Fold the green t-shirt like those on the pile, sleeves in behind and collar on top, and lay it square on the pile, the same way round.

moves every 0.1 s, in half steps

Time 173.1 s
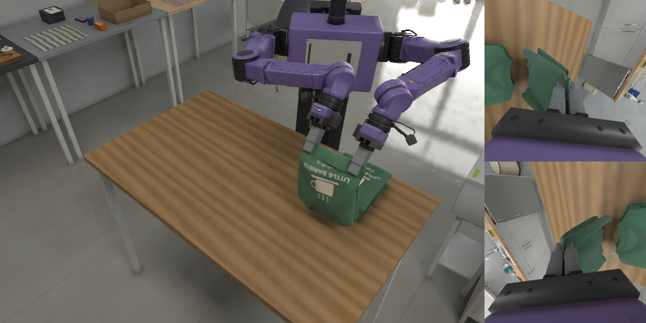C541 R543677459461580455555560558007e500647536 L570677435458580458446440441010e654631515

R502522503 L502522503
R506520506 L506518506
R509516511 L509514511
R511512514 L514512515
R514510517 L516510518
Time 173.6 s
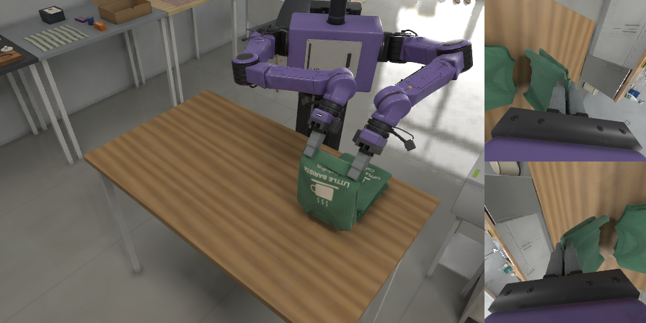C541 R545682461461580455555560558007e500650536 L571682437457580457446440441010e657632516

R517506520 L516508518
R519506521 L519506521
R522504524502500499500 L521504522502500499500
R524504525e503500498 L524502525e530498509
R526502529502500499500 L525502527502500499500e530498509
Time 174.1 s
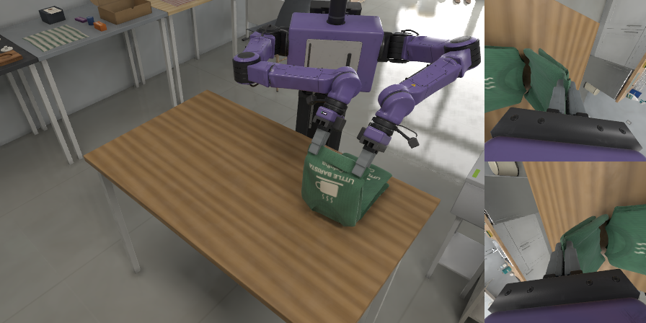C541 R549683466461580455555559558007e501649536 L576683442458580458446440440010e664631518

R526504529502500499500 L526502529502500499500e534500512
R526502529502500499500 L526504529503500498500
R525504527503500498500 L526504529
R525504527 L525504527503500498500
R524506525 L524506525
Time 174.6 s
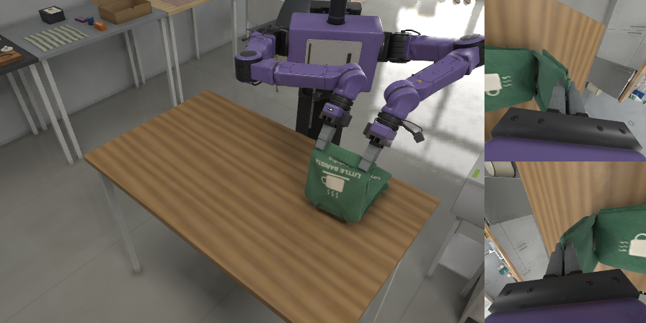C541 R555684473462582456556558559007e502647536 L582684448459582459445442439010e671630521

R522508526501500497500 L522508524
R521512525 L521512525501500497500
R521512525503500498500e508504497 L521512525502500496500
R522514524 L520514523
R521516522503500498500 L521516522503500498500
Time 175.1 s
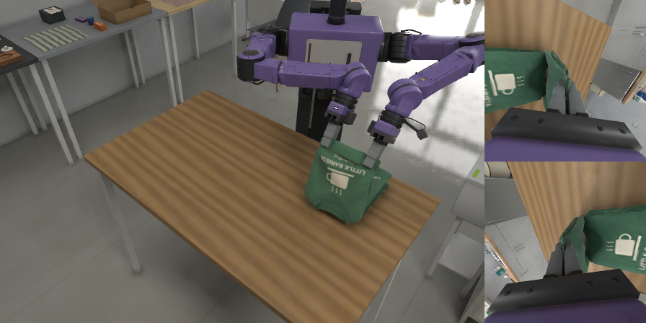C541 R561687478464583458557556560007e504647535 L587687454461583460444444439010e677630524

R521518522 L522518524
R520518523503500498500 L522518524503500498500
R521520525 L520520523503500498500
R519520521502498496500 L519520521
R513514516 L513514513502500499500
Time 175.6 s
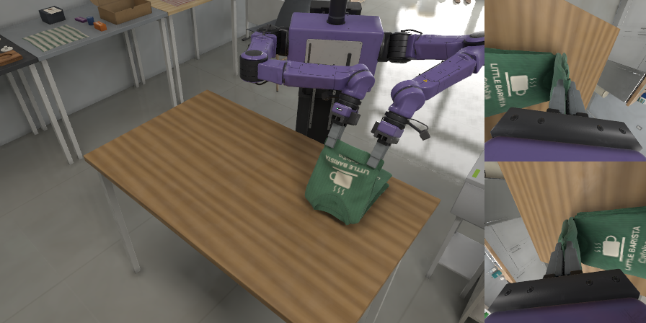C541 R566691484465584459558554561007e506647535 L592692459462584462443446437010e681631526

R504506507502500499500 L506506506
hold
hold
hold
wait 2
R503502505 L503500505
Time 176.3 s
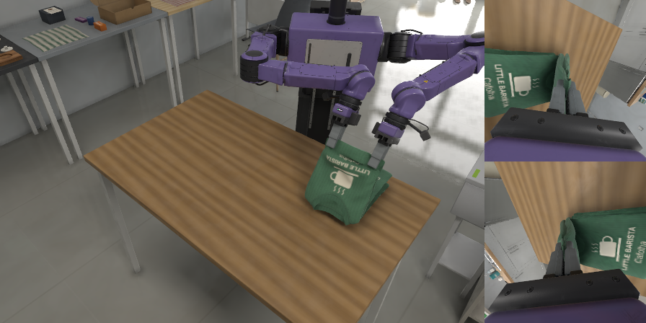C541 R566692485466585460558553562007e506647535 L593692460462585463443447437010e682631527

R508504509e502508499 L508502509
R512506511 L510506512
R513506513 L513508513e514510507
R513508516 L515510516
R515510519 L516510518
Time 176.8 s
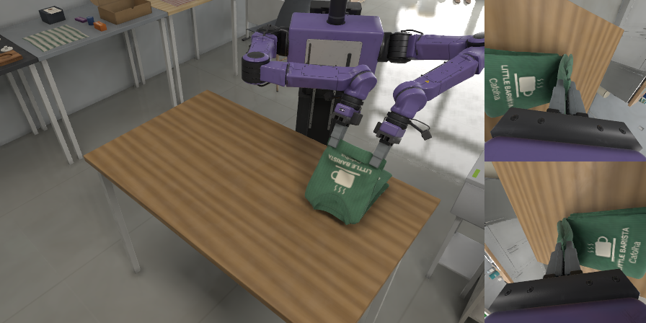C541 R569694487466585460558553562007e507648534 L595694463462585463443447437010e685632529

R519514521 L517512520
R522516524 L520516523
R522518524 L522518524
R521520525 L522520524
R521522525 L522522524
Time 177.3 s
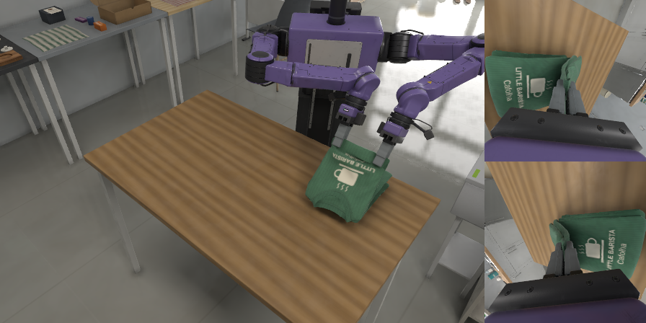C541 R574698492466585460558553562007e511648534 L600698468462585463443447437010e691634532

R521522525e517512496 L521522525
R521522522e517514496 L520522523
R520522523 L520522523
R519522521 L519522521
R517522520 L519522519
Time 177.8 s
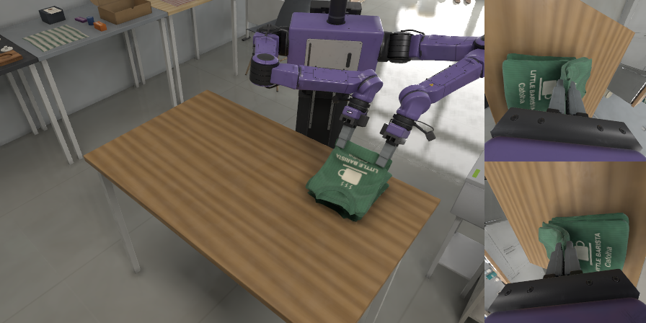C541 R578703498466585460558553562007e515649533 L605703473462585463443447437010e696637536

R517524520 L516524518
R516524518 L516526518
R516526518498500501500 L516526518e520522516
R515526516 L516526518
R514526517 L515524516498500501500
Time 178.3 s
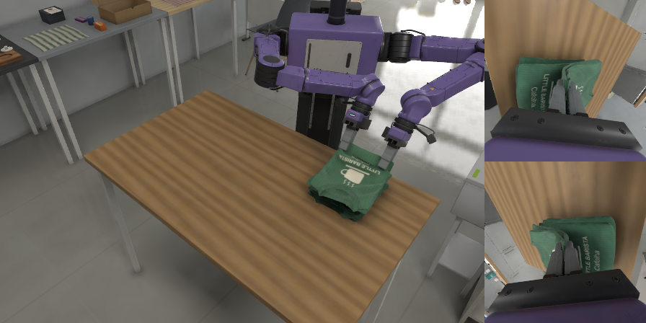C541 R582709502465584459558554561007e519651533 L609709477462585463443447437010e700641540

R514524517e513518499 L513524516
R513522516498500501500 L513524516
R510522512 L510522512
R509520511 L509520511498500501500
R508520509 L509520511
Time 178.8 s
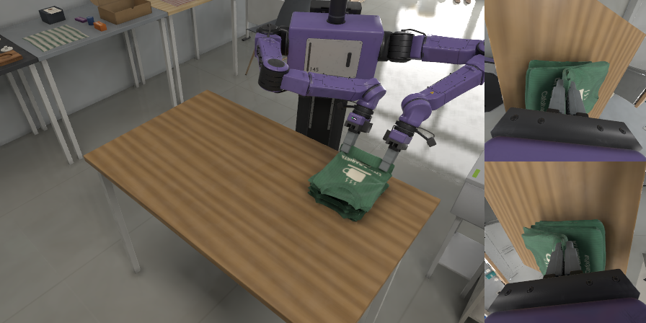C541 R585715505465584458558555561007e522654533 L612715481461584462443446438010e702644542

R508518509 L508518509
R508516509498498501500 L507516507
R505516508 L507516507498500501500
R504516507 L507516507
R504514507 L506516506
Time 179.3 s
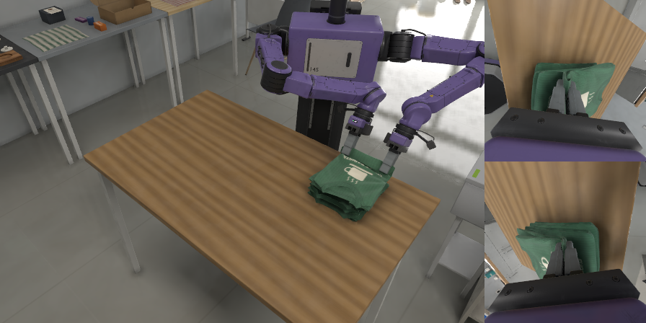C541 R587719507464583457557555561007e524656533 L614719483461583461444444439010e704646544

R505512504498500501500e510512501 L503514505
R502508503 L502510503
L501506502501498502500
R500502500
L503504501502500499500
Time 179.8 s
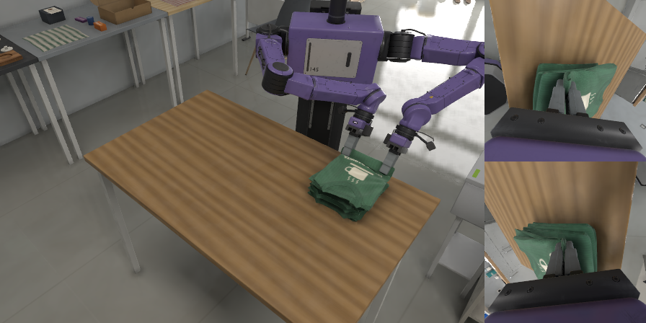C541 R588721508464583457557556560007e525657533 L614720483460582460445443439010e705647545

hold
hold
hold
hold
R504500502509500492514 L505504504509500492512
R507500507517500486524 L507504507515500483521
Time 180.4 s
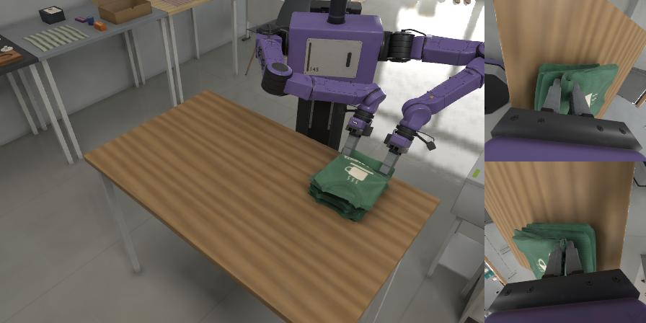C541 R588721508465584458557555561010e525657533 L614720484461583461444445438021e704647545

R508500509521500481500 L507502507520500480500
R508502509521500481507e472524501 L505500508521500481508e474482471
R507498507520500483500e475524502 L507498507520500483500
R508498509518500484505e478524502 L508498509518500484505
R507496507516500485500 L507496507518500484500
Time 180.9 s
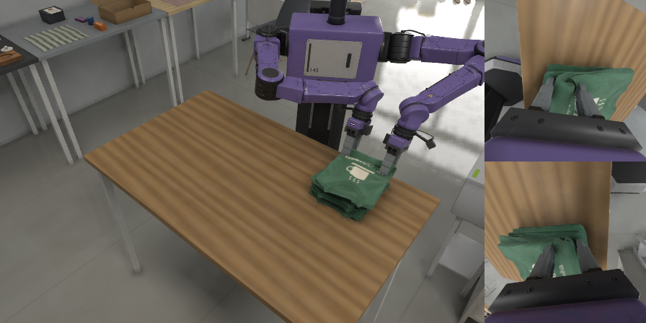C541 R590720510478594473564535569043e519662533 L616721485474593475437465431044e699642539

R504498507516500487504 L504496507517500486504
R504498507516500487500 L504496507516500487500
R508498509516500487500 L508498509514500489500
R513498513512500490500 L512498511512502490500
R514498515511500491500 L514498515511502491500
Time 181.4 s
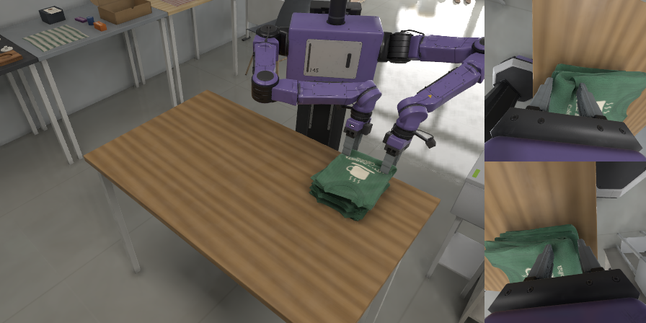C541 R592720512489598486567518572047e515665534 L618720488485598489433481428048e695638535

R514498515507500493500 L513498516507500493500
R511500514504500495503e501510502 L513498516506500494503
R513500516503500498500e506508501 L514500515
R514500517 L515500516503500498500
R516500518502500499500 L516502518
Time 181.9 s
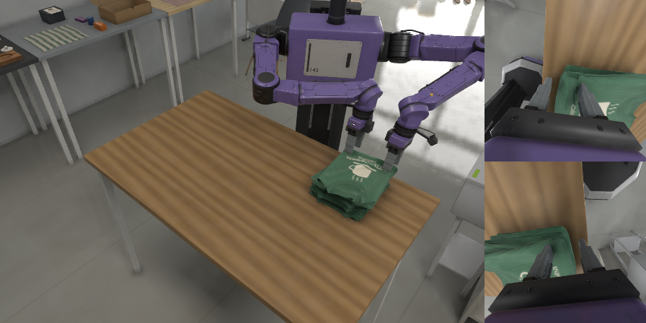C541 R595720516492599489567514573050e516666534 L622720491488599492433486427051e696637536

R516500518 L516500518502500499500
R516500518502500499500 L516500518
R516500518502500499500 L514500517502500499500
R515502516 L514502517
R514502515501500497500 L514502515502500496500
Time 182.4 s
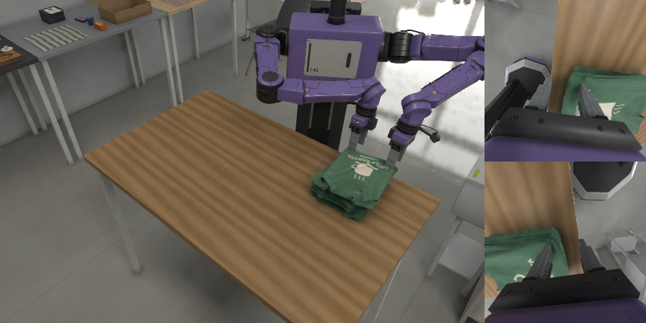C541 R599720520492599490567512573050e519665533 L625720496489599493433487427051e699639540

R510500512502500496500e506510501 L512500511
R508498509 L509498511
R505494508503500498500 L505494508503500498500
R507488507503500498503 L507488507503500498503
R507478507 L506478506503500498500
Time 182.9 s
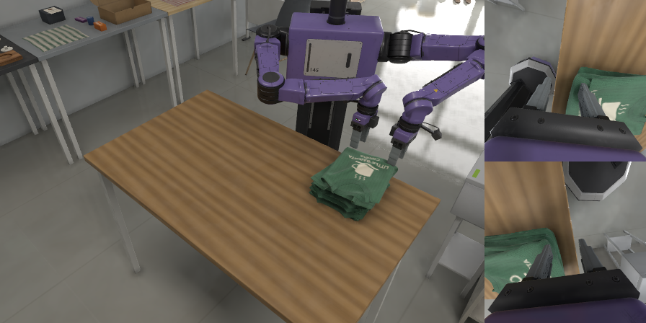C541 R601719522495600492568509573053e520666533 L628718498491599495433490427054e701639542

R506470506503500498504 L507470507503500498500
R504464507 L504466507
R503462505503500498503e503482498 L503464505502500496505
R501464502e499484498 L501464502
R499466498503500498504e494484499 L497464499503500498503
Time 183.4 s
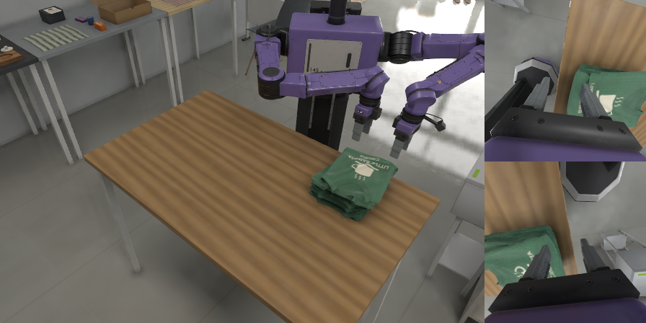C541 R602711523496600494568507573058e521661533 L629711499493600497432493427059e702637544

R493466493e494482499 L494466494503500498500
R491466489502500499504 L491466489503500498504
R485464484501500497500 L486466485e481482486
R480464480502500496504 L481464481502500499505e477478484
R476464478 L478464476503500498500e475476480
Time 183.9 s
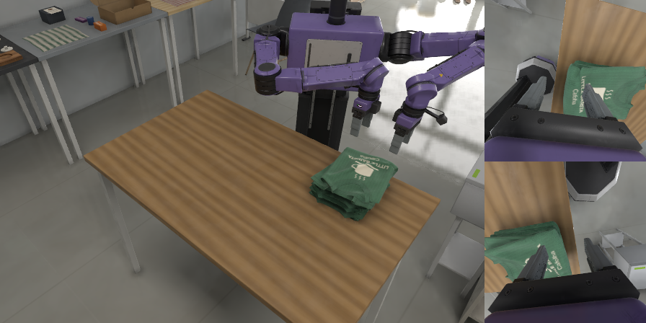C541 R599702520498600496568504573070e518657533 L626702496494600499432495427071e698632542

R474462471502500499505 L474462471503500498505
R469462467502500499500 L470462469
R466460462502500499506 L465460465502500499505
R461460458502500499500e476482504 L463458462
R459460455502500499506e474486505 L460458457501500497506
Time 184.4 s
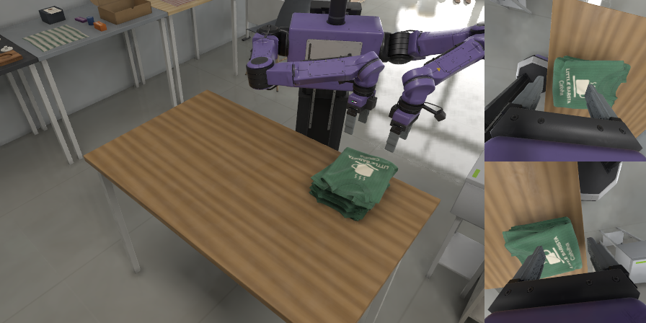C541 R591692511499600498568502574088e512652533 L618692487496600501432498426087e689625535

R455458453502500499500e474488505 L458458453
R453456449502500499506e479482504 L456458450502500499507
R452456445502500499500e482480505 L452456448
R452460445502500499500e486480504 L455460448502500499500
R469472463e492486503 L467470464
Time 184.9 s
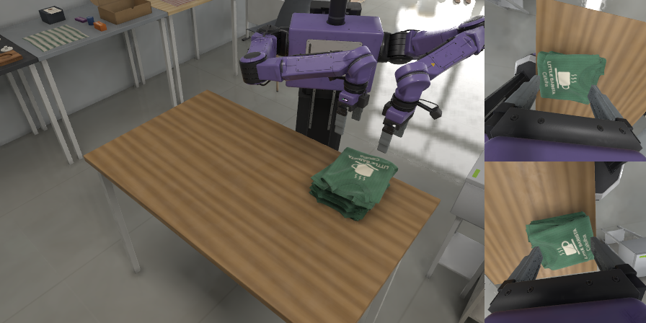C541 R580682499501600499568500574093e507648535 L607682475497600503432500426094e674620528

R485488484e494498502
hold
hold
hold
hold
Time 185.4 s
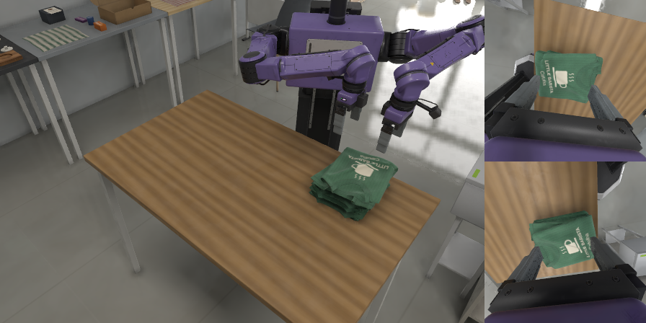C541 R579682498501600499568500574093e506648535 L607681475497600503432500426094e672619527

R490520485500496500479 L492520488500496500479
R483540470499492498460 L488540477500492500460
R478554459499490498460 L484554472500490500476
R477554458498490497471e496552500 L483554470501490502482e485512488
R479550461498490497500e498552501 L483550473501490502500e478526476
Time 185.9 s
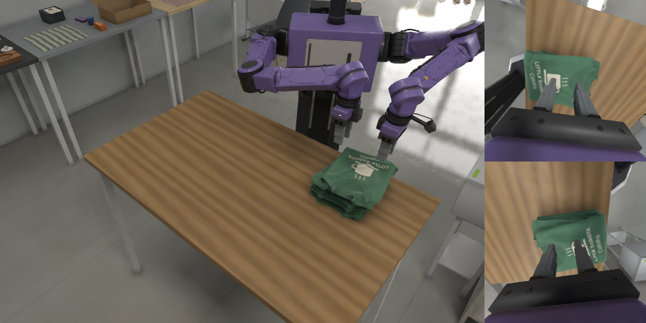C541 R575691490502600499563500578035e505656535 L603691469496600503437500422036e668622523

R480546465497492499485e499548503 L485546477500490500485e479530478
R482546469497492499500 L487546480500492500500
R483544470497492499489 L487544480500492500489
R485542474497492499500 L488542482501494502500
R486538475497494499497 L489540483500494500497
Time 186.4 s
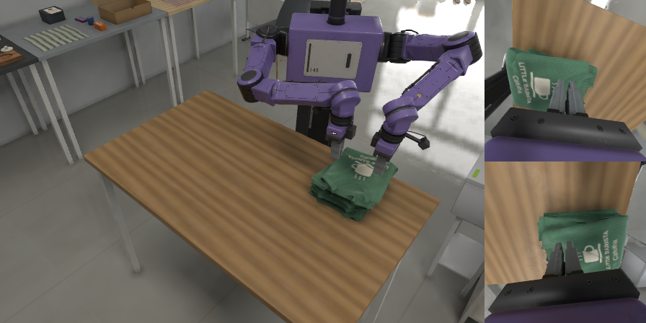C541 R571702483503600497557500582002e505665535 L600702464496600504442501418002e662628519

R490536480499494498500 L490536485500494500500
R492534484499494498495e503530505 L492534488500494500495
R492532488e503528505 L495532492
R493532490e502524506 L496530493498496501500
R494528494498498501500e500518504 L497528495
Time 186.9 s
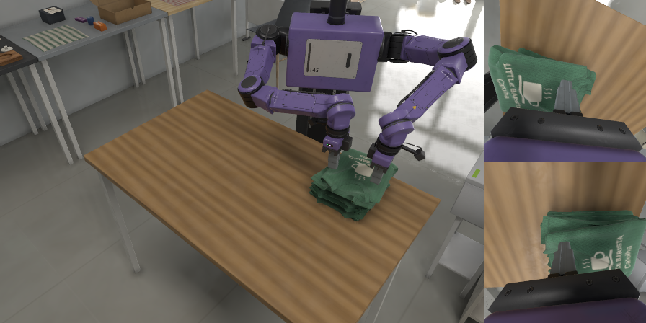C541 R569710479504600497555501584000e506671536 L599710462496600503446501416000e659632516

R495526496 L498528497500498500500
R498524497500498500500 L496526498500498500500
R498524497500498500500 L496522498
R499522498 L498522497500498500500
R500520500 L499520498
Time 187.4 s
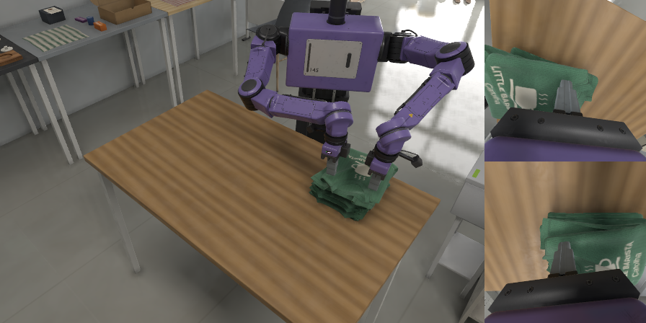C541 R569715479504600496553501585000e506674537 L598716461496600504447501415000e657635515

R498518501 L499518498
R498516501 L498516501
R499514498 L498514501
R500514500500498500500e504512502 L500512500
R500512500e505516504 L500510500
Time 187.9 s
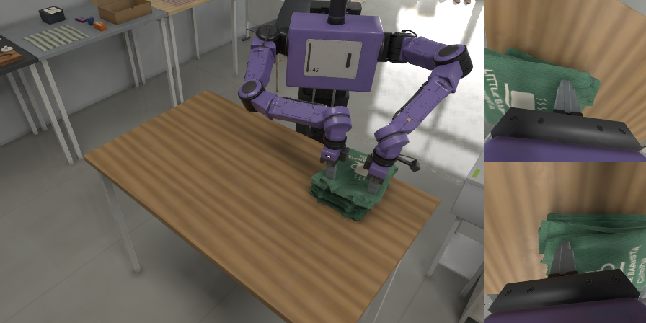C541 R568720479504600497553501585000e506676538 L598720461496600504447501415000e656636514

R500510500e502510503 L500510500
R500508500 L500508500
R500508500 L500506500
L500504500
hold
hold
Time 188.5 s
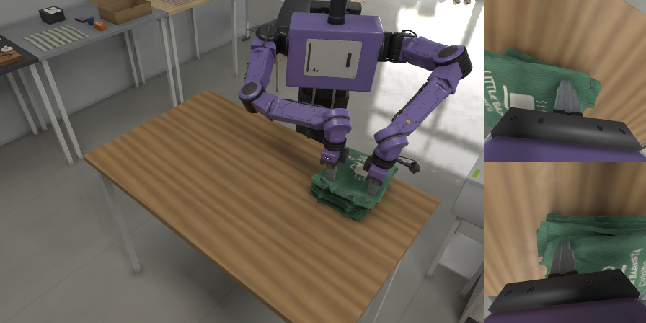C541 R568721479504600496552501585000e506678538 L598721461496600504447501415000e656637514

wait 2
R500500500 L500500500
R498500501500502500500 L497500499
R497500502 L496500498500502500500
R494500502500504500500 L494500499
R494500502500504500500 L492500498500504500500
R495502503500504500500 L492500498
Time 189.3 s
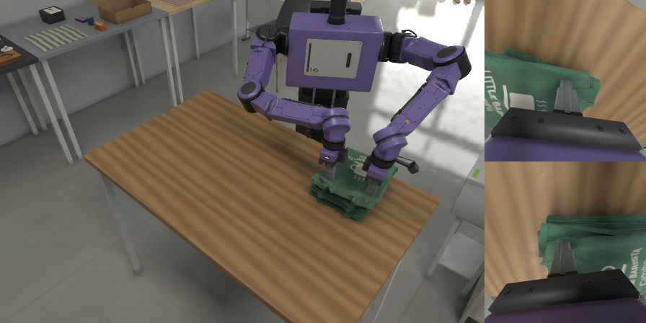C541 R568721479504600496555501584000e505678538 L597721461496600504446501416000e655637514

R495502503 L492500498500504500500
R494502502500504500500 L492500498500504500500
R494500502 L492500498500504500500
R494500502500504500500 L493500500498504501500
R495500503502504499500 L493500500
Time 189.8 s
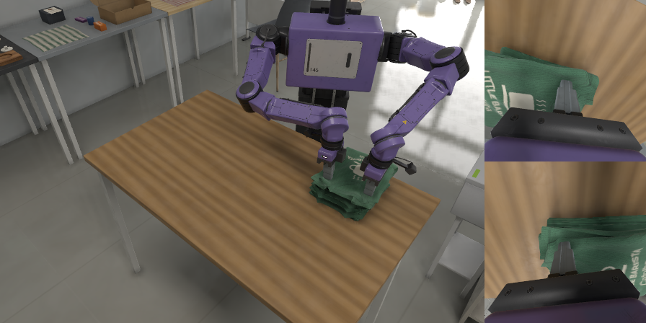C541 R566721479504600496557501582000e504677539 L595721460496600503443501418000e654638514

R495502503 L493500500500504500500e499508498
R497500502500504500500 L492500498
L496502498500502500500
hold
hold
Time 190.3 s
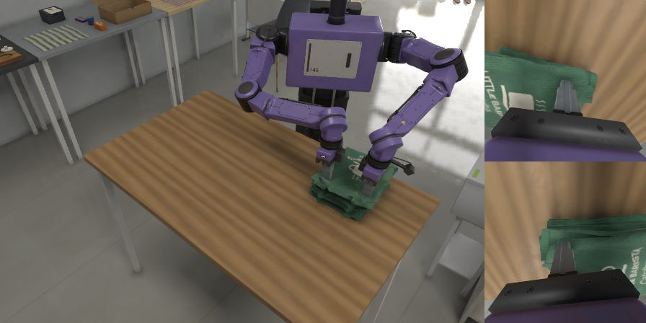C541 R566721480504600496559501581000e503677539 L594721460496600503442501419000e653639513

hold
hold
R497502502 L496500500500502500500
R497500502500502500500 L494500499
R495500503 L492500498500504500500
R494500502500504500500 L492500498
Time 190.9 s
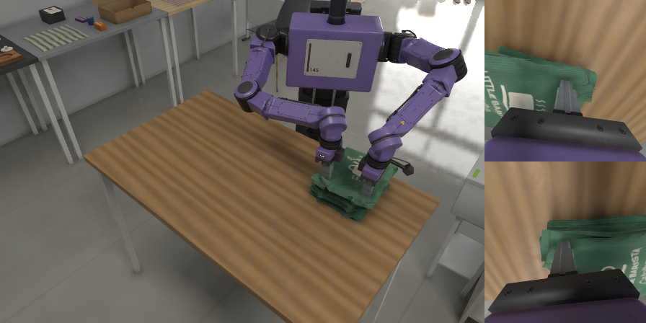C541 R565721480504600496559501580000e502677539 L593721460496600504440501420000e653639513

R494502502 L493500500500504500500
R495500503500504500500 L493500500500504500500
R495500503500504500500 L493500500500504500500
R495500503502504499500 L493500500
R495500503502504499500 L493500500500504500500
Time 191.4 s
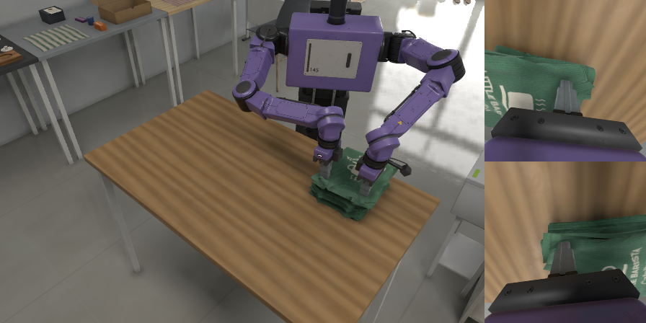C541 R564721481504600496562500578000e501677539 L591721460496600504438501421000e651639513

Re499506503 L493500500
R497500502500504500500 L492500498500504500500
R495502503
L496502500498502501500
hold
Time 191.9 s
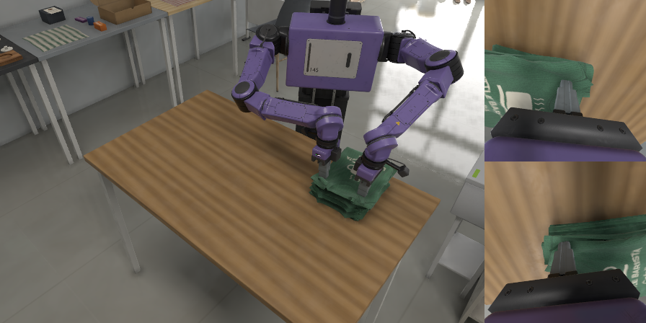C541 R563721481504600496564500577000e500678540 L590721460496600503436500423000e650640513

R500500500
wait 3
R500502500 L499502498
R498502501500502500500 L497502499500502500500
R496502500 L494502499
R494500502500504500500 L492500498500502500500
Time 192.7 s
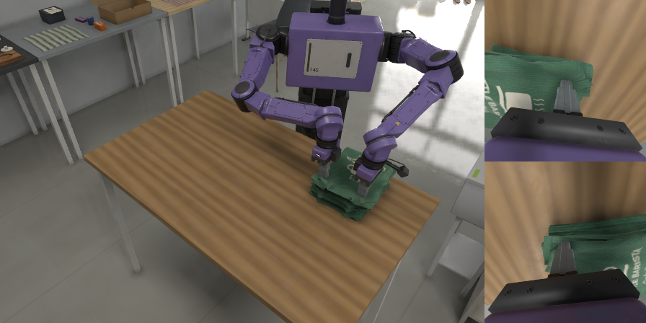C541 R563721481504600496564500577000e500678540 L590721460496600503435500424000e650640513

R494500502 L492500498500502500500
R494500502 L492500498500504500500
R496502500500502500500 L493500497
R496500500 L493500497
R496500500501504502500 L493500500500502500500
